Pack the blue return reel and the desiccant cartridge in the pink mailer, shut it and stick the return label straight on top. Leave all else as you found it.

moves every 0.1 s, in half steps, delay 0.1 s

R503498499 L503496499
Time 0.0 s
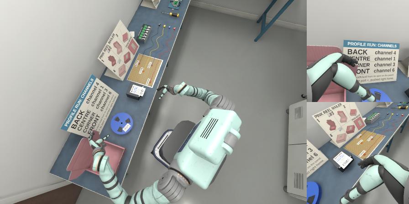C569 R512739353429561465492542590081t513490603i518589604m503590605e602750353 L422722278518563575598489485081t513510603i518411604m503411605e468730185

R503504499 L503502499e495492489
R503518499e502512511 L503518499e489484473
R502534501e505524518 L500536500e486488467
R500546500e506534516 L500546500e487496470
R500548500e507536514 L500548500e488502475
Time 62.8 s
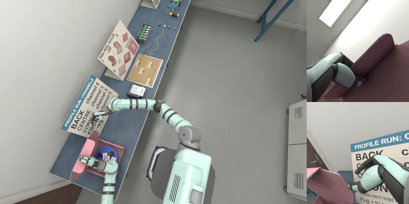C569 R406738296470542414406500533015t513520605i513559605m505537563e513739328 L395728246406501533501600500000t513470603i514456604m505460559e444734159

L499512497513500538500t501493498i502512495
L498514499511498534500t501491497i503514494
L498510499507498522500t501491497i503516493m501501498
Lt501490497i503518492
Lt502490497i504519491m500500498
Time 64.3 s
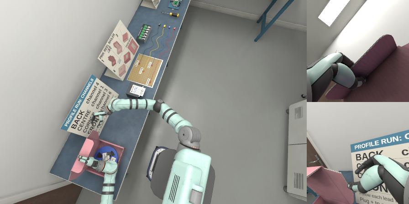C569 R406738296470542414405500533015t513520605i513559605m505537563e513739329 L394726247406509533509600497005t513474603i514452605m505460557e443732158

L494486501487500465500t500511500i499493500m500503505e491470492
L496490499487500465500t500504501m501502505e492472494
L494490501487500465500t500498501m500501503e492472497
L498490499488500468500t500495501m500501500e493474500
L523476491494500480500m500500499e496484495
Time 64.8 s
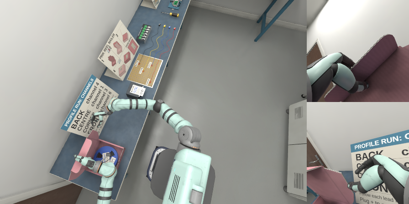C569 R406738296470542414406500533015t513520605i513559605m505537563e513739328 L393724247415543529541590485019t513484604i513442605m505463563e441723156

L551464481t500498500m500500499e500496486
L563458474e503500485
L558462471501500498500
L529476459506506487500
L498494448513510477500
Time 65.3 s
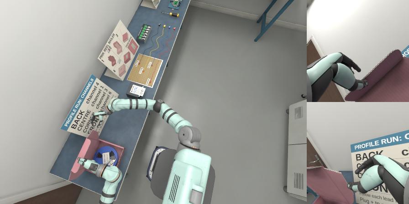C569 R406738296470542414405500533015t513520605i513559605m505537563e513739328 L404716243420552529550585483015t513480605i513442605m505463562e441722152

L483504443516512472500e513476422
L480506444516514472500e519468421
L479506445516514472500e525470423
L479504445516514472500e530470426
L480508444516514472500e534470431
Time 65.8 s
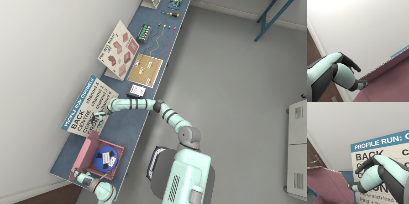C569 R406738296470542414405500533015t513520605i513559605m505537563e513739329 L401718229439565545567573487015t513480604i513442605m505463562e446715131

L480508446516512472500e535468437
L479508448517512471500
L478508447515514469500
L478510450514514471500
L478510454516514472500
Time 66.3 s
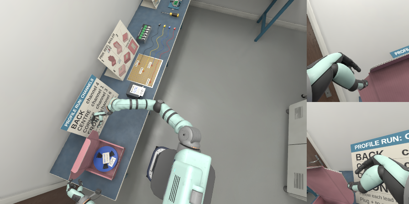C569 R406738296470542414406500533015t513520605i513559605m505537563e513739328 L396721214465570562583554487015t513480604i513442605m505463562e456706114

L477514463516514472500
L474516473516514472500
L478514486513512477500
L483514493509510482500
Re498500499 L487514498508510484500e486464522
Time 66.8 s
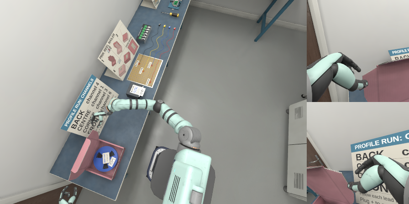C569 R406738296470542414406500533015t513520605i513559605m505537563e513739328 L389726206491566575593533482015t513480604i513442605m505463562e459698110

L478514497508506484500e481496521
L468518501512506479500e479554517
L469526503515512474500
L467528502516514472500
L467528502518514473500
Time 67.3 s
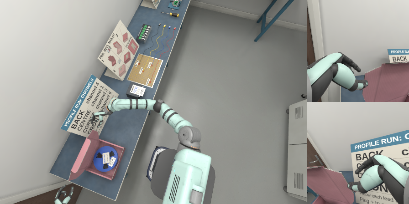C569 R406738296470542414406500533015t513520605i513559605m505537563e513739329 L382731206510558581596517476015t513480604i513442605m505463562e455704115

L468528505519514472500
L475526505514510476500e475556556
L489512505508506488500
hold
hold
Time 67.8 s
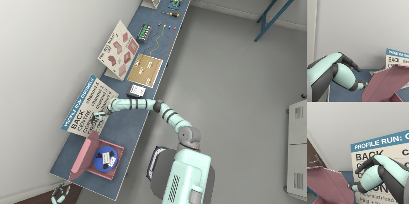C569 R406738296470542414406500533015t513520605i513559605m505537563e513739329 L375738207530542586594500467015t513480604i513442605m505463562e449720126

L504496498
hold
hold
L500496500
hold
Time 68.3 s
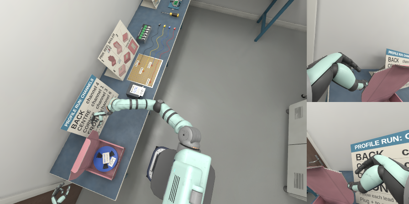C569 R406738296470542414406500533015t513520605i513559605m505537563e513739329 L375738207530542586594500467015t513480604i513442605m505463562e449720126

hold
hold
L503496502e499516509
Le502536516
Le503546521
Le505550525
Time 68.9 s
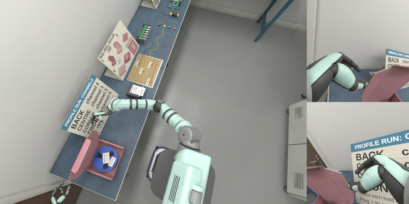C569 R406738296470542414406500533015t513520605i513559605m505537563e513739329 L375738207530542586594501467015t513480604i513442605m505463562e449724127

Le503550531
Le503548535
R495500489 L508502510500498500500e503540531
R484506470500498500500 L515508529500496500500e504528519
R480510458500496500500 L518508541
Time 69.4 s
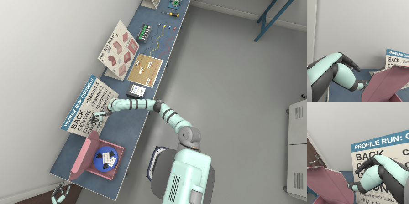C569 R405738295470542414405500533015t513520605i513559605m505537563e512739328 L375738208529542586595500468015t513480604i513442605m505463562e451736134

R483514453 L519510544
R486512452 L519512548500500500500
R486510452 L519512548
R487508458 L516510544
R489508466 L512506537
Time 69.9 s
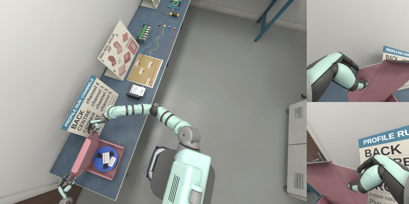C569 R400742284472542414405500531015t513520605i513559605m505537563e506741322 L379742219528542586595500469015t513480604i513442605m505463562e451740138

R494506477500510500500m500500501 L511504524500490500500
R499504483500524500500m500500503 L511502517500476500500m500501504
R505502484500532500500m500500506 L512500510498468499500m500502506
R508502484500534500500t500501500 L513500509500466500500m500501510
R506500487500536500500m501499509 L513500509499464502500m500500511
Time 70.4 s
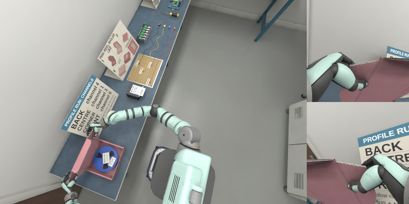C569 R398744279460543419411500545017t513519605i513559605m505538554e507743321 L380744224515542589599499484016t513481605i513442605m505463555e453741135

R503500488500538500500m501499510 L512500510499464502500m501500512
R503500488500538500500m501499511 L512500510500464500500m501500513
R505502489500538500500m500500510 L511502509500462500500m501501511
R506502494500538500500m499501509 L507502507500462500500m500499509
R505500496500538500500m499500509 L507500504500462500500
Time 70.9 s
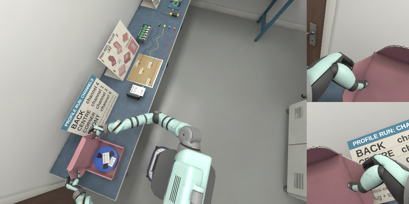C569 R399744278435542437430500571015t513520605i513559605m506537561e509755311 L382744224485542589599500516015t513480604i513441605m506463562e458749136

R505500496500538500500 L508500503500462500500
R508500496500538500500m500500506e492522440 L509500501500462500500m499500505
R507500493500538500500m500500505e489510452 L509500501500462500500m499500504
R506498492502538501500m500500503e485506454 L509500504499462502500
R504500493502538501500e483506446 L509498504499462502500
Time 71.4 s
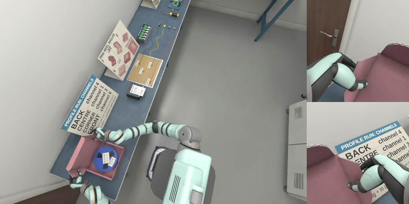C569 R401744278418543462458500591016t513520605i513559605m505538568e508762296 L383744223456542579587500549016t513480604i513441605m505462568e464761149

R506500494500538500500e485504440 L509500504500464500500m500501501
R507498493500538500500m500499500 L509498504500464500500m500501499
R507498493500538500500e481492445 L509498504500462500500m500502498
R506498494500528500500m500498499e484490466 L508498503500472500500
Rm500498498 L505496503500486500500m500502497
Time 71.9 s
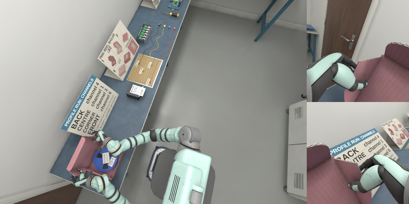C569 R402744277410542492491500600016t513520605i513559605m505538568e504762281 L384744223432542560566500575016t513480604i513441605m505462568e469766166

R503498499500504500500
R503498499m499498498 L504498501m500502497
Rt500499500m499498497 Lt500501500i500499500m500502496
R492496497500496500500t500493500i500506500m500498497 L494496508498506499500t500506500i500493500m500502496
R474494495500488500500t500488500i500512500m500498496 L481494521498512499500t500512500i500488500m500501496
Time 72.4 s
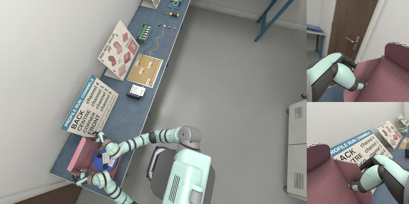C569 R402744277409542497496500600015t513520605i513559605m505536566e503762279 L384744223429542556562500579015t513480604i513441605m505464565e470767169

R474494492500480500500t500484500i500517500m500498496 L483494525500520500500t500516500i500483500m500501496
R487496487500474500500t500482500i500518500m500499496 L500496519500528500500t500519500i500482500e482490466
R501496484500468500500t500481499i500515500m500500497 L512494515500532500500t500519499i500483499m501500499e483492453
R505494484500464500500t500484498i500514498e510498550 L514494512500536500500t500515498i500486498e485488450
R504494486500464500500e510488562 L513496509500536500500e486484448
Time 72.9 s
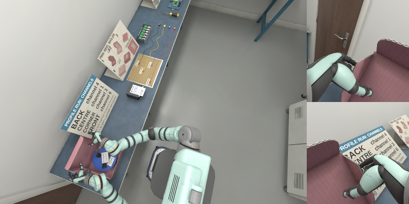C569 R397744274412542478476500597046t513499605i513581606m505535561e502760286 L382744229442542570577500564048t513502605i513419605m505464560e465764163

R503496488500464500500e507482565 L511496509500536500500i500496499
R502496489500464500500m501500500e508482560 L509498508500538500500t500502500m500500501
R503498492500462500500 L507496507500538500500
R504498493500462500500m501500501 L507496504500536500500m499500502
R504496493498464499500 L508496503500536500500
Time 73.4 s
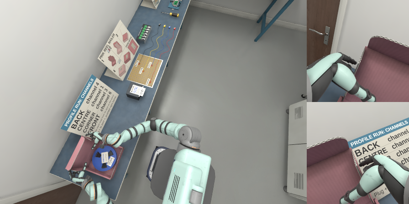C569 R398744269425542450444499583061t513489603i513589604m505536560e505756302 L385743232470542585594500534061t512511603i513411604m506463560e461758148

R505496496498464499500m500500502 L508496503500536500500m499500502
R505496496500466500500 L506496502500534500500m500500502
R504496498500470500500m500500502 L506496502500532500500
R503496495500470500500i501498501m500501502e497456541 L506496502500530500500m500500502
R502496497500478500500i501496502 L505496503500520500500i501504502m500500502
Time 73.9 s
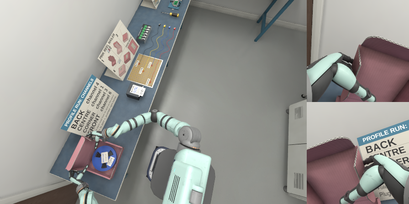C569 R399744268444542428421500561062t513489603i512592602m505536561e506748315 L387743232498542591600500502063t513511603i512408602m505464562e456747137

Ri502495502m500501503 Li501505502
Ri502494502 L507498504500504500500i502506502
Ri502494502 L507498504i502507503
Ri501495502 L506498506
Rm499501502 Lm501500502
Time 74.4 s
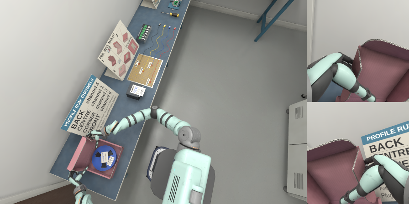C569 R400743268451542424416500554061t513489603i513589603m506536562e506744319 L388743231506542591600500493061t513511603i512411604m505464562e454743134

Ri501496501
hold
Lm500499502
Ri501496501
R502498494i501495501 Li501502501
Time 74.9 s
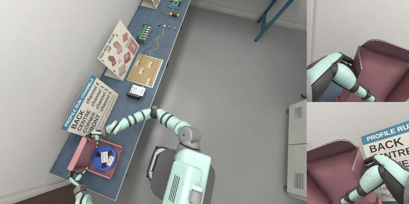C569 R400743268451542423416500554060t513489603i513587604m505537563e506744319 L388743231507542591600500493060t513511603i513412604m506464563e454743134

Ri501494502 Li501501501
Ri501493502m500500501
Ri501492502 Lm499499501
Ri501491502
Ri501491502 Li501500500
Ri501492502
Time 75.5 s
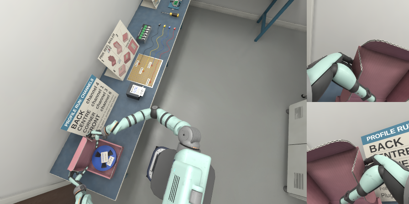C569 R400743268451542423416500554057t513489603i513582605m505536562e506744319 L388743232507542591600500493060t513511603i513413604m505463562e454743134

Ri501493502m501501501 Li501499500
hold
Li501499500
Li500499500
Ri500497500
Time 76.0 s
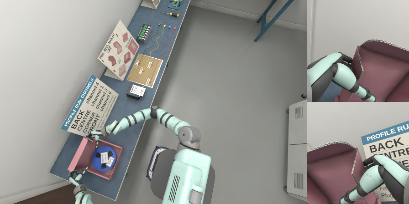C569 R400743268451542423416500554056t513489603i514578607m506537562e506744319 L388743232507542591600500493061t513511603i514411604m505463562e454743135

hold
Ri500499500
hold
Rm499500502
Li500501500
Ri500499500 Lm501500501
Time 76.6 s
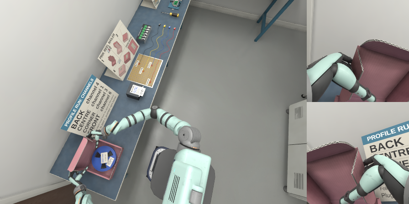C569 R400743268452542423416500553056t513489603i513578606m506537562e506744319 L388743232507542591600500493061t513511603i513411604m505463562e454743135

Ri500499500
Ri500501500
hold
Li500499500
hold
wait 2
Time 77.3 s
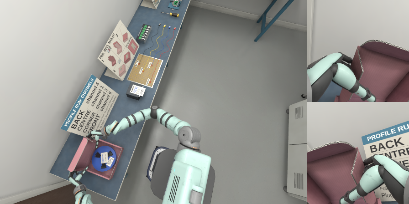C569 R400743268452542423415500553057t513489603i513580606m505537562e506744319 L388743232507542591600500493061t513511603i513412604m506463562e454743135

Lm499500502
hold
hold
Ri499500500
hold
Rm500500501 Lm500500501
hold
Ri501500500
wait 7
Li499499500
hold
hold
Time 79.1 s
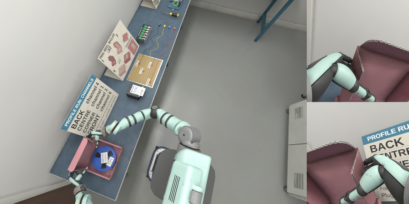C569 R400743268452542423415500553057t513489603i513581606m505537562e506744319 L388743232507542591600500492061t513511603i513411604m505464563e454743135

R509500494501500503500 L512500501501500503500m501500500
R520504492501502506500 L521504497501500506500i501500500
R529510488503502509500i500501499 L532510492502500508500
R537516484504500512500i500506498 L540516490502500511500m500500501
R540520483506500513500i500508498m501499501 L543522490505500515500
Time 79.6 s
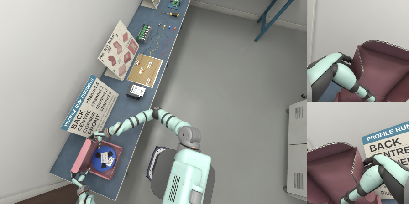C569 R404745266449541424416495554057t513489603i513581605m505537562e509748319 L392745230505541591600505492061t513511603i513411604m506463562e457746132

R542524484506500516500 L543524490505500518500
R540528486507502519500 L542528491507500519500m499500501
R539530485507502522500 L540532490508500520500i499501501
R536532485507500522500i499500500 L537534491508500520500
R530534487506500520500m500501500 L533534493507500519500i499503501
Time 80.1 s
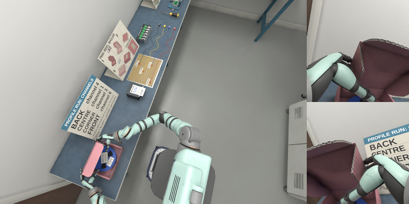C569 R414752263442536427418477553061t513489603i514589604m506536563e521761315 L402752227498536593597523493062t513511603i513408603m505464562e469757128

R525536490506500520500 L529536495506500520500
R523536491506500520500 L526538498506500520500i499503501
R519536493507502519500m499501501 L523538498507500519500
R516536494507502519500 L520538499507500519500
R513536494507500519500 L516538501507500519500
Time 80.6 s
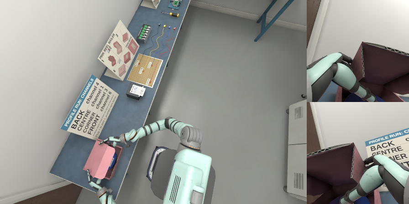C569 R421762260436529429424459551061t513489603i513589603m506537561e533771306 L409761225492529595591541495061t513511603i513411604m505464562e480764127

R512534496506498516500i500499500m499500502 L514534500505504515500
R514524504510488507500 L511524491496516509500
R516512515515474495500i500498500m500500502 L505514482485526505500m500499502
R514504519515468488500i500497500 L500506481481530500500
R510500518514468486500i500498501 L498500484481532497500
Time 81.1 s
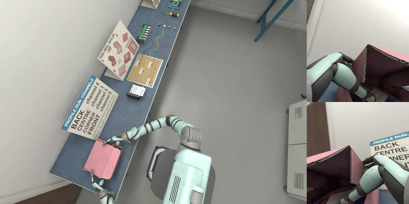C569 R425768262444532423421450536061t513489603i513588603m505537563e536770311 L411768222502532595585550482061t513511603i513412604m505463563e475756121

R506496516513468484500i500500501 L495496485479534496500m500500499
R505494518512470486500m500500499 L495494485479534496500
R509492530508482491500i499498500 L497494486479530496500
R515488539505494496500i499497500 L499494490477528495500i499500500
R518470534510506499500 L501494491476526493500
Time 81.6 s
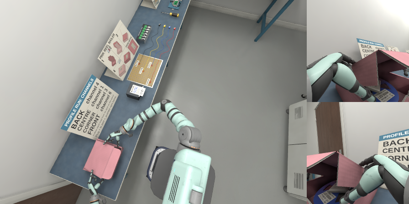C569 R427768268467545417411457513061t513489603i513588604m505537563e526746332 L410768218530548583576541449061t513511603i513411604m505463563e456727119

R517448521519516500500 L502494494476522493500
R524438499524520499500i500502500 L503496495474516495500
R530438484524520499500e511470519 L504496498476510496500
R522460485516514501500e502480511 L503496499485506497500i499504501
R509484494e498494503
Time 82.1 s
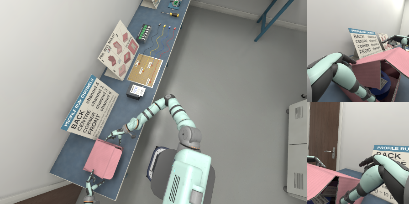C569 R433755270456558432413454518061t513489603i513589604m505537563e531737339 L411767216544562566569524431062t513511603i513409603m505463563e449711124

Re498500499 Li499505502
hold
Li499506502
hold
Ri501500500m500500507 Li500506502
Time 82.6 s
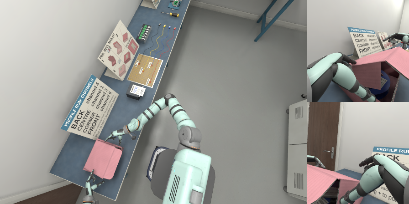C569 R433755270455559433413454518061t513489603i513589604m505537563e531737339 L410767216544562565568523431062t513511603i512410603m505463563e448709125

Ri503500500m499506524
Ri504501500m498529539
Ri504501500m499546534
Rm499543519
Rm500530505
